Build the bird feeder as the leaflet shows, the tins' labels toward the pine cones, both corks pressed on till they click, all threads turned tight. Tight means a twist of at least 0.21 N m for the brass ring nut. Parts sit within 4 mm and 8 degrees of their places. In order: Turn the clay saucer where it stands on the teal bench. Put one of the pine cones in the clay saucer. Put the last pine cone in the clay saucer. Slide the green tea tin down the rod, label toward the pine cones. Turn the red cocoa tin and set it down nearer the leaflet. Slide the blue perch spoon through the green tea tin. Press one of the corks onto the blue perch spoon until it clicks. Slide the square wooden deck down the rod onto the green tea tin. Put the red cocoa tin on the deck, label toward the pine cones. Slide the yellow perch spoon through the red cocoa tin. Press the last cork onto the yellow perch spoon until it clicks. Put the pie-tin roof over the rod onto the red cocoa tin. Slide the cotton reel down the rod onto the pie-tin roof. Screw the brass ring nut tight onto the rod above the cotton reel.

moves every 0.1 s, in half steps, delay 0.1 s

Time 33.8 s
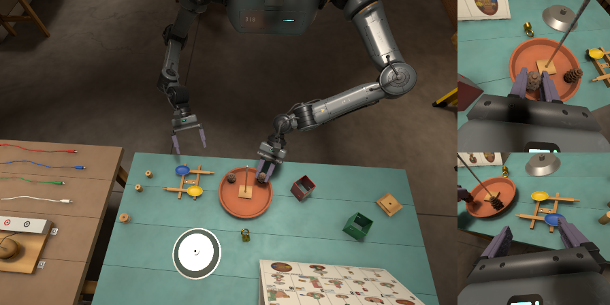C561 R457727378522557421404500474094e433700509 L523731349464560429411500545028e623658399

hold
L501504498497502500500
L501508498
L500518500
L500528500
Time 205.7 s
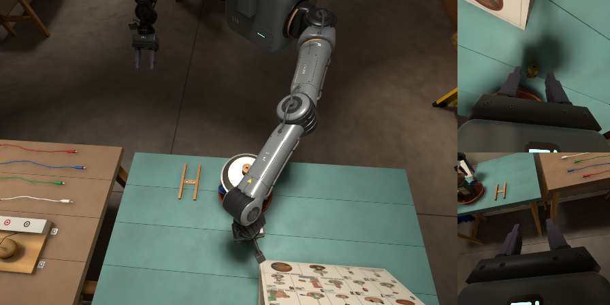C561 R407698459494557418400500508050e419644589 L508736297500600500401500484050e541648361

L500532500498502499500
L500540500
L498542499
L498540499500502500500
L498532499
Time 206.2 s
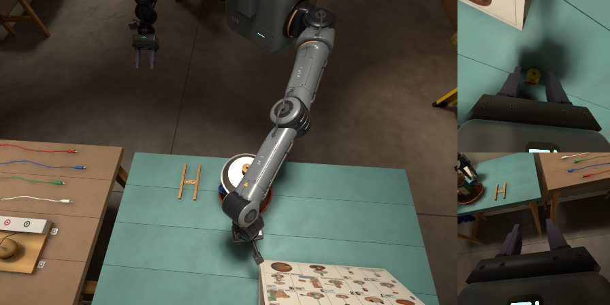C561 R407698459494557418400500508050e419644589 L508746297500600500401500486050e537655363

L498518499
hold
hold
L501498498500500500468
hold
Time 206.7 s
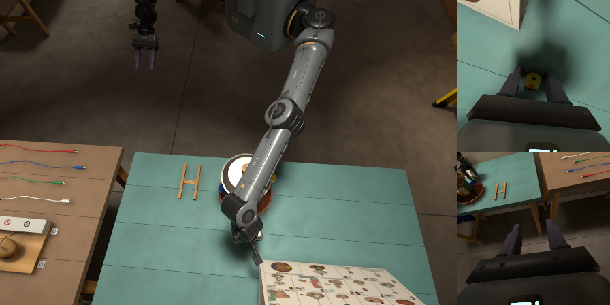C561 R407698459494557418400500508050e419644589 L508748297500600500401500486050e535657364

hold
hold
hold
hold
hold
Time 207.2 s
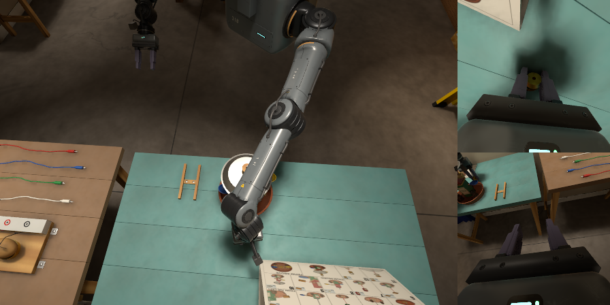C561 R407698459494557418400500508050e419644589 L508748297500600500401500486027e535657364

hold
L500484500
L500468500
L501464498
L501470498
L499484502
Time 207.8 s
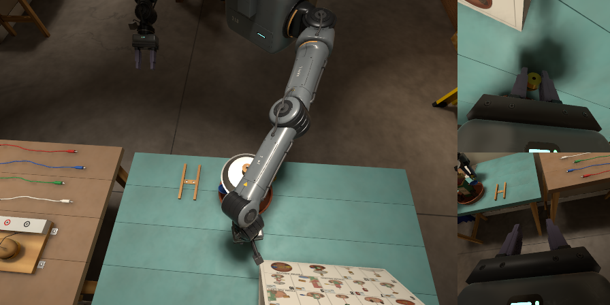C561 R407698458494557418400500508050e419644589 L508741297500600500401500486027e538652362

L499494502
hold
hold
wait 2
B500500503
B500500511
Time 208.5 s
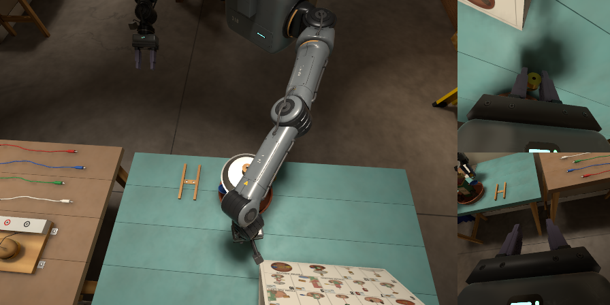C561 R407698459494557418400500508050e419644589 L508740297500600500401500486027e539652362

B500500524
B500500536
B500500547
B500500556
B500500564
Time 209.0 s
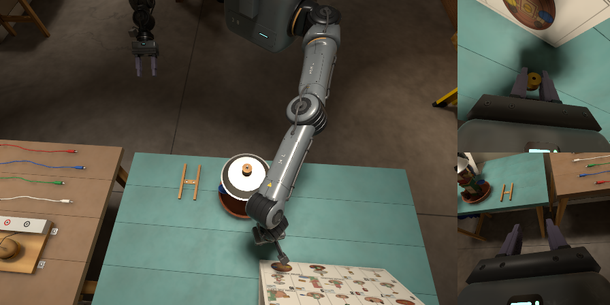C561 R412698443504557418400500495050e406644572 L533740296500600500404500473027e558652365

B500500570
B500500574
B500500576
B500500576
B500501574
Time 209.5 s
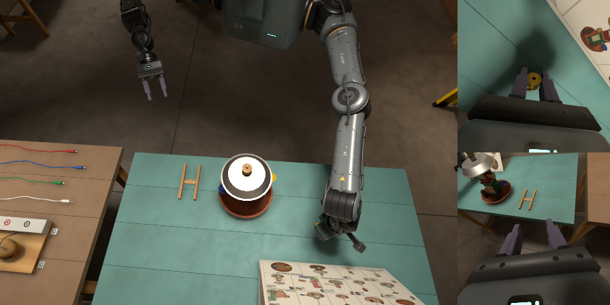C561 R430698413527557422405500468050e388644534 L586740304500600500414500448027e592652378

B500501569
B500500563
B500500555
B500500545
B500500534
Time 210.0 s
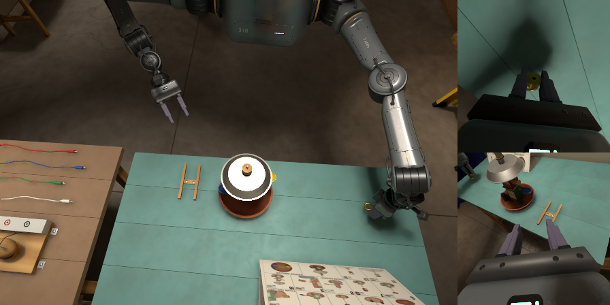C561 R452698392544557431416500446050e383644501 L630740324500600500429500429027e617652395

B500500522
B500500510
hold
hold
hold
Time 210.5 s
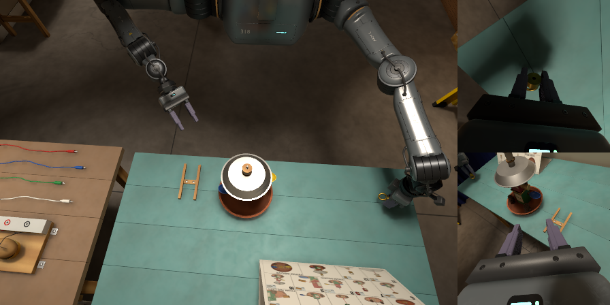C561 R458698388548557433419500441050e383644495 L639740329500600500434500425027e620652399

hold
R520500500506500495500 L481494513501494506500e541480515
R541502498516502489500 L456488530502488514500e576466531
R562504496522502484500 L436478543502484521500e590472546
R574502497525502479500 L422472552503482527500
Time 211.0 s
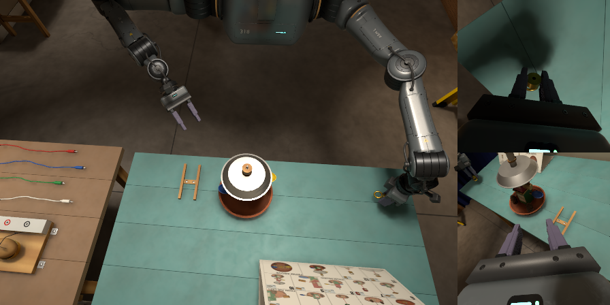C561 R466698387552560439419512443050e382644487 L631738335492600501440496420027e634647405

R578502498529502477500 L412470555503480530500
R578504498531502478500 L410470558505478531500
R580502497530504480500 L410468558505478531500
R581502498530504480500 L411468556507478530500
R581502498530504480500 L412470559509480532500
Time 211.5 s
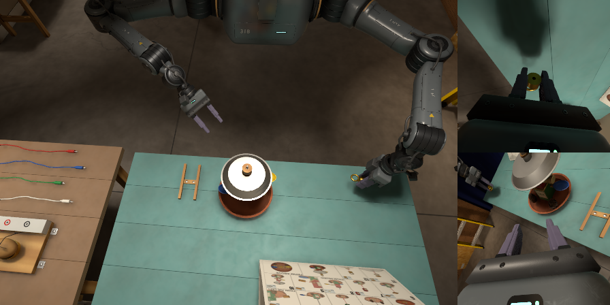C561 R486699387562563453422541452050e385645464 L609730349468595500457485411027e651648419

R578502498531504481497 L410470558509480532500
R580500499533502482497e531496421 L410470558510480530500
R578500498535502483500 L413470558510482530500e530508537
R578500495533504485495 L413468558512482531500
R580502497532504487494 L412466559515482531500
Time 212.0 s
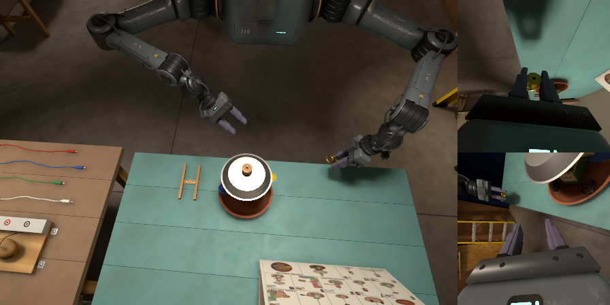C561 R507699386572563470430566471045e395646443 L586722364444583499479485403027e660651431

R580502499534504488500 L412468559515482531500
R577502500536504489495 L411468556515484531500
R578500498536502489500 L415468554515486531500
R578500498534502491493 L422470552514486528500
R576500499534502491500 L438476541511488523500
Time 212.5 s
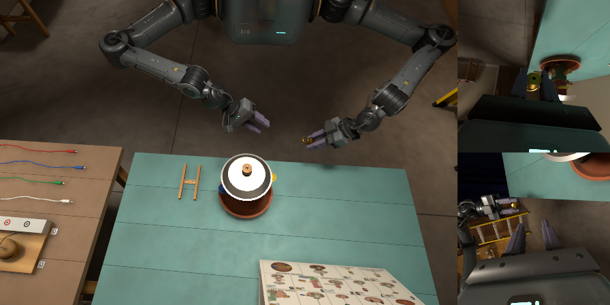C561 R529699385578561489438578497029e409650425 L562713380424565499497495400027e664655438

R570500499532504491497e556510454 L456482530508492516500
R554500498525502493500 L478492513506496509500
R538498498518502496500 L492498504
R518498499
R506500499503500500500
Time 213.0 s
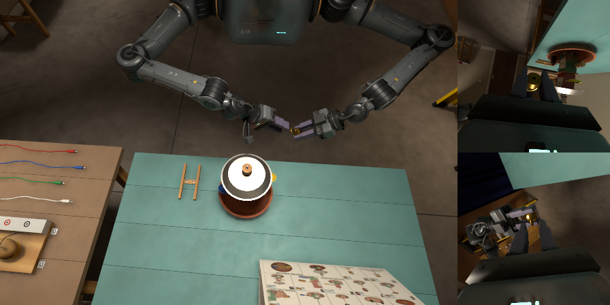C561 R545699385582558502443580518026e420652417 L554710385418557498502500400027e665656439

L500500500
hold
R502502501
R512506501497498500500
R523512502494496501500
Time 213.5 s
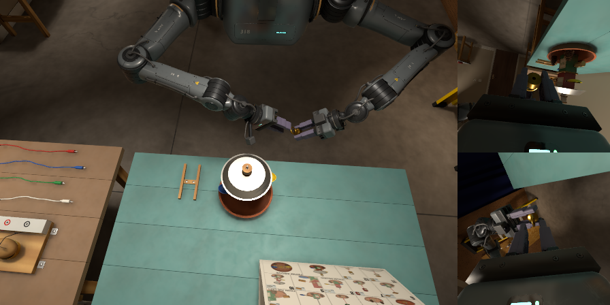C561 R546700385582558502443580518026e421653416 L554710385418557498502501400027e665656439

R529516501
R527518500497498500500
R523516499
R518514499
R512508501
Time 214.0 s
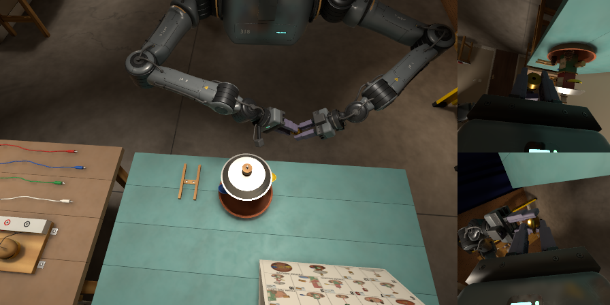C561 R553704385581558502442580514026e427655413 L554710385418557498502500400027e665656439

hold
hold
R500500500500500500474
R500500500
hold
hold
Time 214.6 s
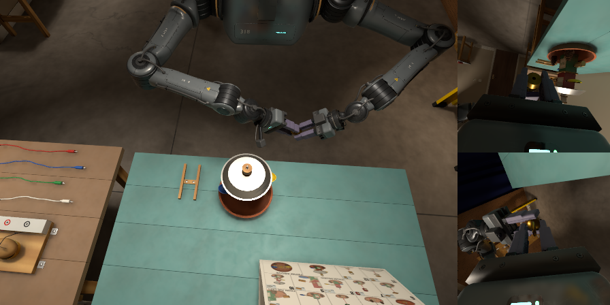C561 R553705385581558502442580514024e427655413 L554710385418557498502500400027e665656439

hold
R500500500
hold
hold
L500500500500500500519
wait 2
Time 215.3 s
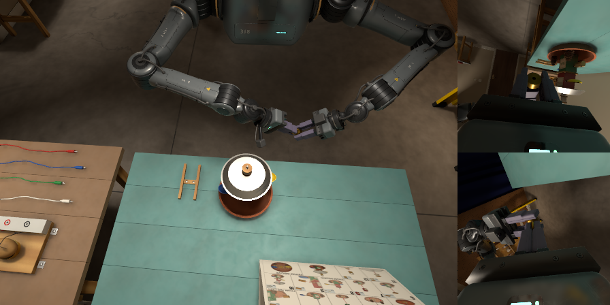C561 R553705385581558502442580514005e427655413 L554710385418557498502500400031e665656439

hold
hold
hold
L507496500
L520488500
L532478501
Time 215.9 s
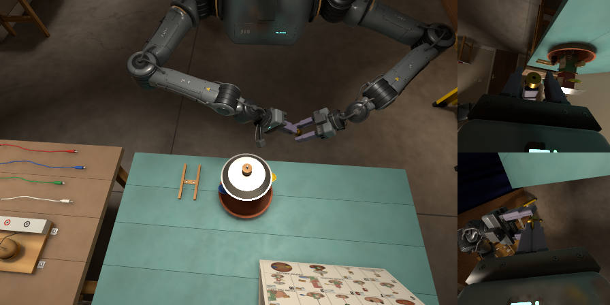C561 R553705385581558502442580514005e427655413 L556709385418557498502500400046e666655441

L536474502
L534476501
L529480501
L519486501
L507494500
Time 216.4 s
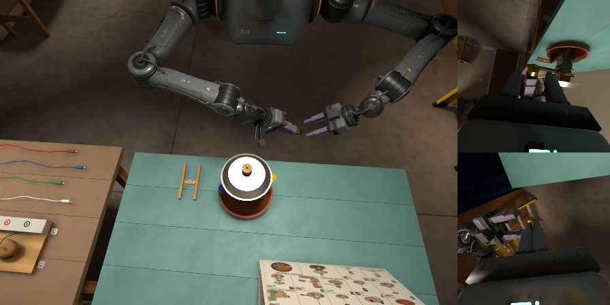C561 R553705385581558502442580514005e427655413 L565703386418557498502500400046e669651447

hold
hold
hold
hold
R500490500e500488500 L500490500e500484500
R500474500e500470500 L500474500e500468500
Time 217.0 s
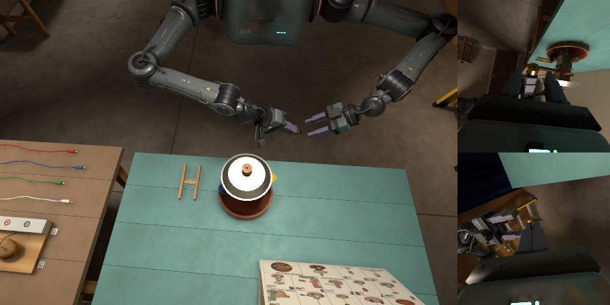C561 R553704385581558502442580515005e427654413 L565702386418557498502501400046e669650446

R501458498e500456500 L501458498e502456501
R500452500e500456500 L501452498e502458501
R500450500e500458500 L500450500e502460501
R500456500e500460500 L499458502e500460500
R500470500e500464500 L500470500e498462499
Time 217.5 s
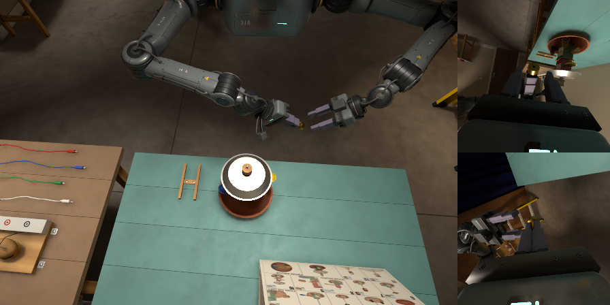C561 R553690385581558502442580514005e427643413 L565689385418557498502500400046e669639447

Re502480501 Le500476500
R500498500
hold
hold
hold
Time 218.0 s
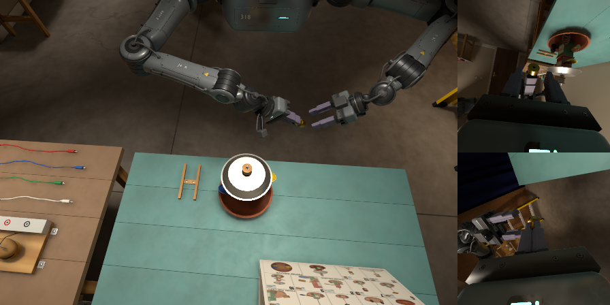C561 R553690385581558502442580515005e427640413 L565688385418557498502501400046e669636446

R493496492495494504500 L495504496491504498500
R485492487487490508500 L488512493480508497500
R477486481479484512500 L480518490471512496500
R472484477474478515500 L477524488465516494492
R470480470471474519500 L472528484456518492500
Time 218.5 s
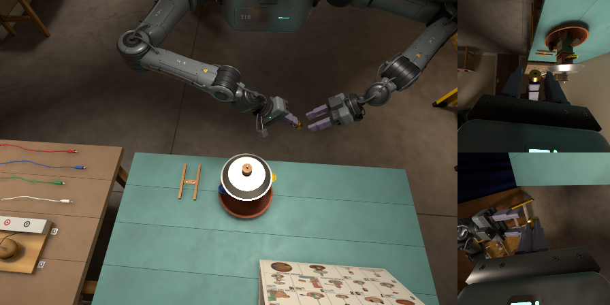C561 R549687381576565503435576496005e428633412 L561692384420559494493480402046e667638444

R467480468470472517500 L470532480449520492483
R464480468470470517500 L467534481446524490500
R464480468470468520500 L466536482447524488489
R465480467472468521500 L466534482446524485500
R465480467473468520500 L467534481446524485491
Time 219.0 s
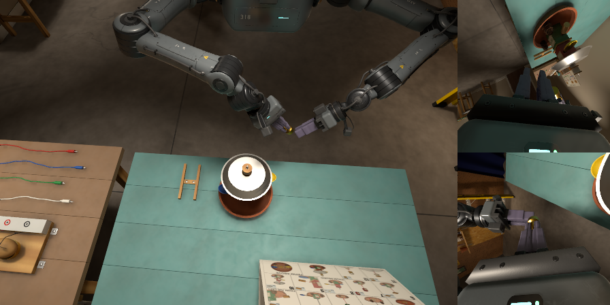C561 R539682373562578502430557457005e432617410 L552701378423561481469438427018e663643437

R465482467474466518500 L467534481447524484500
R462484467476464519500 L467534481449524482492e480516473
R462484467479464519500 L467532481447524481500e479514472
R463486466479464519500 L467534481448524479500
R462490464479462519500 L467536483449524478500
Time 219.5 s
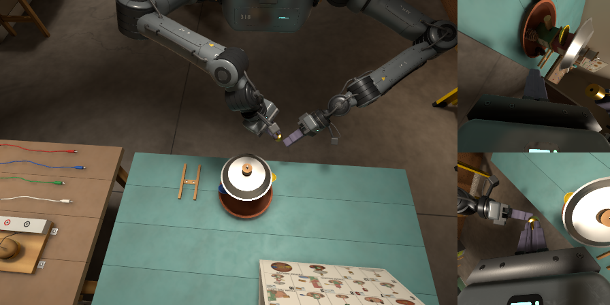C561 R528677362544590502445529422005e439604411 L542712373428561467443421479000e657648430

R462492464481462519500 L467534483451524476500
R459494465483462520500 L467532481452524474500
R460496463483460520500 L467532481453524473500
R460498463486460519500e549462504 L469534482453524473500
R459500465487460521500 L469534482453524470500
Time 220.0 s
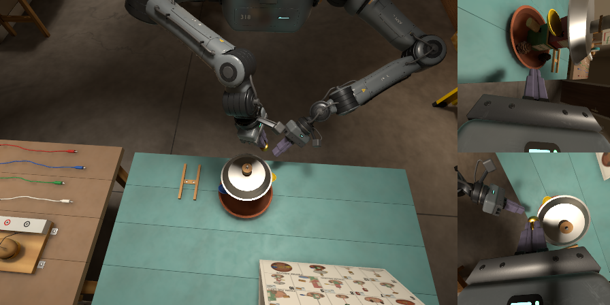C561 R518676354529596502471510405005e450593411 L533720368434561456427436523000e649655423

R459500465487458521500 L469534482454524468500
R460502463490458520500 L466534482455524470500
R460504463493458520500 L467534483457522468500
R462504464493458520500e551504495 L470532483459522468500e457514471
R464504468494462518500e543514492 L473526485464520471500e460508473
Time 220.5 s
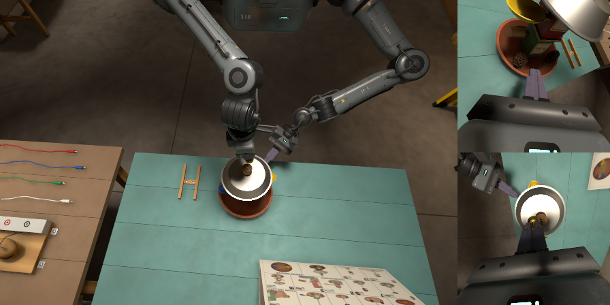C561 R506677343508600501514500401005e465589411 L524730363441559444423481561000e637661415

R469504472497468515500e539516491 L478520486471516476500
R475502479498474513500e531512495 L484516491479510482500
R485502487498482509500e522508497 L490512493487506488500
R493502492e512506497 L494504498492504494500
R497500498
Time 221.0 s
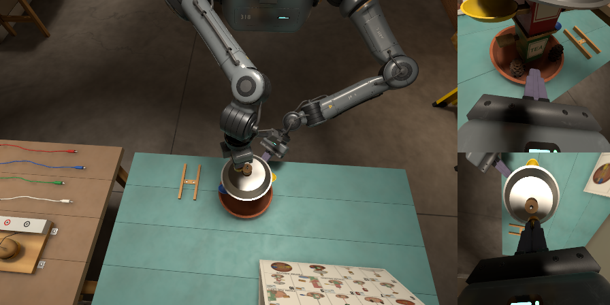C561 R501677339500600500530500405005e472593410 L521734361444557440427500568000e631663412

L500500500
hold
R503500500
R515502506
R531504513500498500500
R535504513
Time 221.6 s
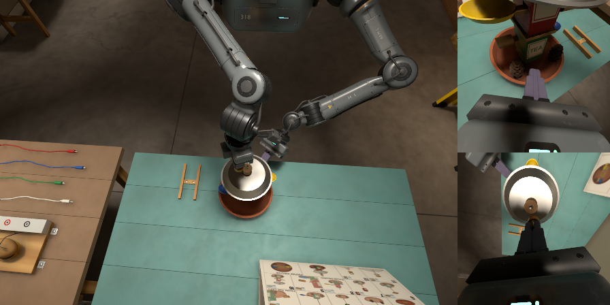C561 R503678340500600500530500405005e473592410 L521734361444557440427500568000e631663412

R529502511
R515502506 L500500500
R504502501
R500508500
R500516500
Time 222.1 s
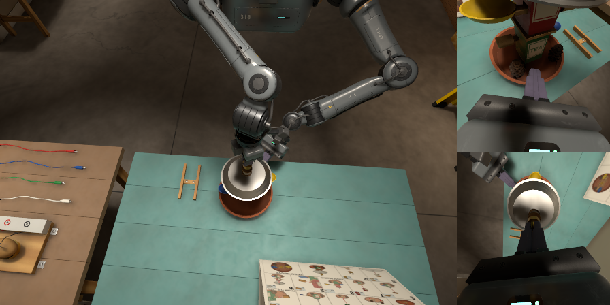C561 R508679341500600500531500405005e474593410 L521734361444557440427500568000e631663412

R500518500
R500516500
R500510500
hold
hold
